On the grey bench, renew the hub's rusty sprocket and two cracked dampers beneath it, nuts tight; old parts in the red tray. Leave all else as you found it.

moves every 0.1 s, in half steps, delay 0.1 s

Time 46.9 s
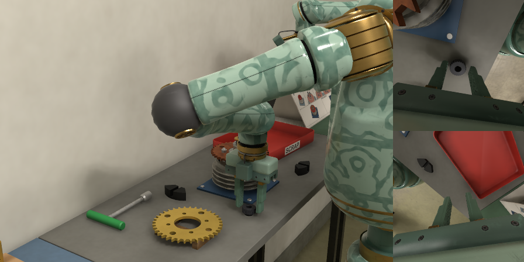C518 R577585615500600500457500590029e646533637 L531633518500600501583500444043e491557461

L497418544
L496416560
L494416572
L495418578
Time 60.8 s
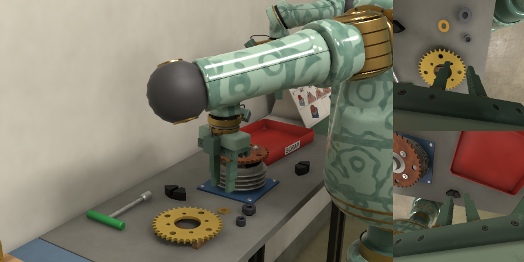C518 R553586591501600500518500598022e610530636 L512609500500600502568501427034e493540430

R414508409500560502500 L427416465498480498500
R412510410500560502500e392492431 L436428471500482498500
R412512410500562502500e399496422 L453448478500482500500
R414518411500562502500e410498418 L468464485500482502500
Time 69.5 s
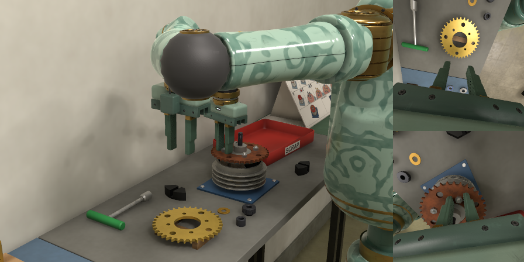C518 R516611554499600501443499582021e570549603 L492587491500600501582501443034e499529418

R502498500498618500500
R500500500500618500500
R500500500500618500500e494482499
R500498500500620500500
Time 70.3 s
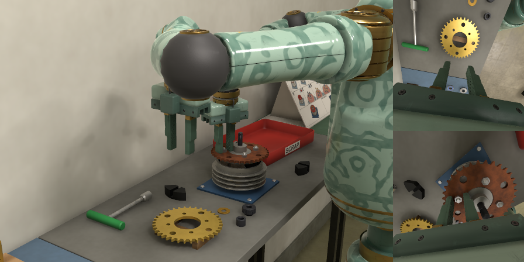C518 R517611554499600501590500543016e567539604 L492587491500600501582501443034e499529418

hold
R500498500500492500500
R500498500500452500500
R500498500500408500500
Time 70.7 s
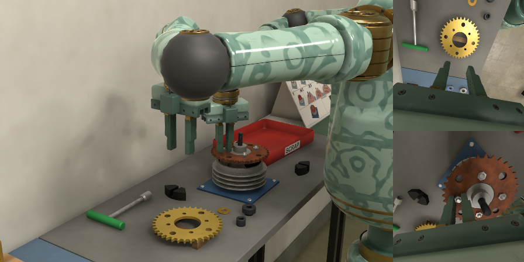C518 R516611554500600500594500534012e567539604 L492587491500600501582501443034e499529418

R500498500500384502500
R500498500500380502500
R500498500500380502500
R500498500500382500500e506530499
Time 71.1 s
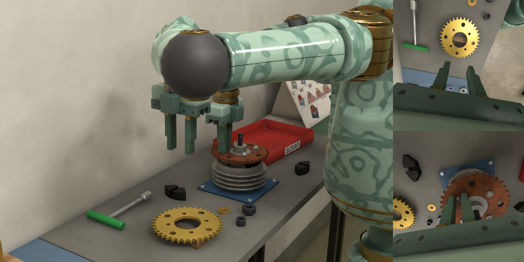C518 R517611554499600500544500590012e568543604 L492587491500600501582501443034e499529418

R500500500500382500500
R500500500500382500500
R500500500500382502500
R500500500500382502500
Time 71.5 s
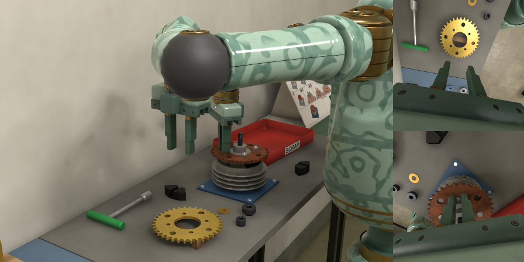C518 R516611555500600500460500592012e570549604 L492587491500600501582501443034e499529418

R500500500500380500500
R500500498500382500500
R500500498500380500500
R502500498500382500500
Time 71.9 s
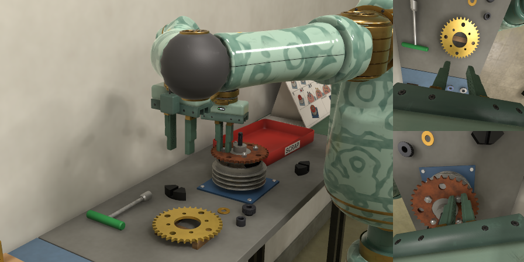C518 R516611555500600500404500529012e571553603 L492587491500600501582501443034e499529418

R502500500500382502500e509526495
R502500500500380500500
R502500500500382500500
R502500500500380500500
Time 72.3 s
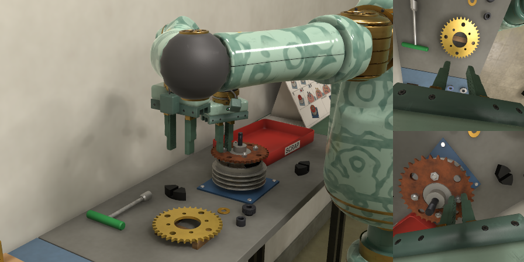C518 R516611554499600500416500445012e572558602 L492587491500600502582501443034e499529418

R502500500500380500500
R502500500500380500500e506524491
R502500500500382500500
R502500500500382500500
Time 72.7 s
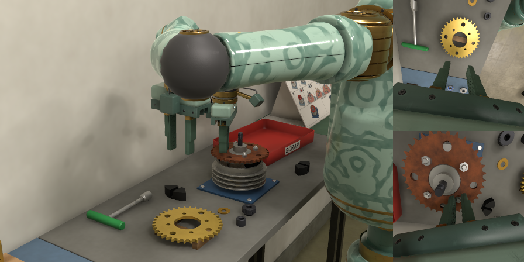C518 R516611554499600500488500401012e573562600 L492587491500600501582501443034e499529418

R502500500500382500500
R502500500500388500500
R502500500500428500500
hold
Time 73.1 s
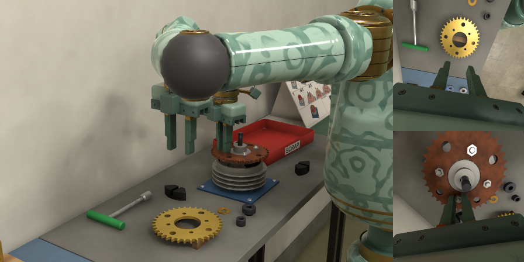C518 R516611554499600500567501426012e574565599 L492587491500600502582501443034e499529418

hold
hold
R502500500500500500510
R502500500500500500509
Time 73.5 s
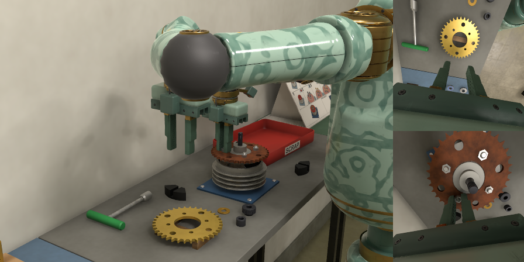C518 R516611554499600500575501434012e574566598 L492587491500600502582501443034e499529418

hold
hold
R500498500500526500500e500502500
R500498500500572500500
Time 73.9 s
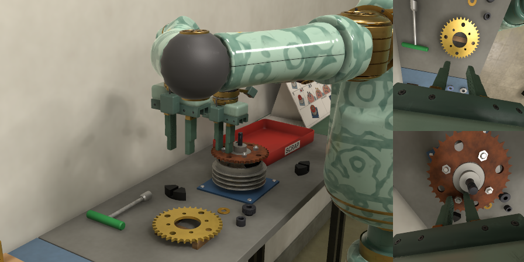C518 R516611554499600500574501433021e574566599 L492587491500600501582501443034e499529418

R502498500500606500500
R502498500500618500500
R502500498500618500500
R500498498500620500500e497484506
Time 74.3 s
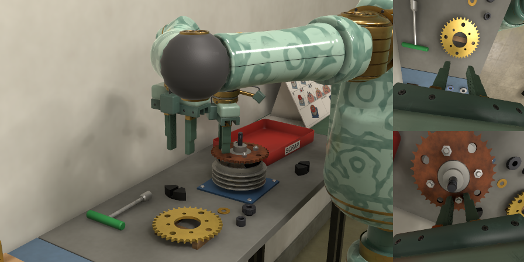C518 R517611555499600500519500402021e573563600 L492587491500600501582501443034e499529418

R500498500500620500500
R500500500500618500500
R500500500500620500500
R500498500500620500500
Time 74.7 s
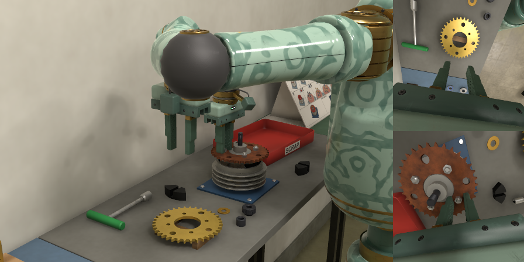C518 R516611554499600500437500423021e572559601 L492587491500600501582501443034e499529418

R502498500500620500500
R502498500500618500500e497484506
R502500500500618500500
R502500500498618500500
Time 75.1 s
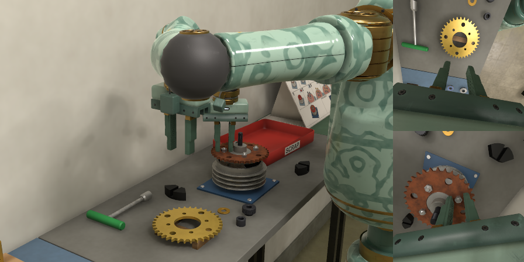C518 R516611554499600500400499510021e571554603 L492587491500600501582501443034e499529418

R500498500500620500500
R500498500500618500500
R500498498500618500500
R502498498498620500500
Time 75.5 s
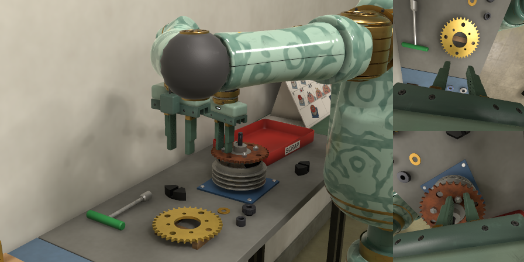C518 R516611555499600501444499583021e570550604 L492587491500600501582501443034e499529418

R502498500498618500500e496482501
R502500500500618500500
R500500500500620500500
R500500498500618500500
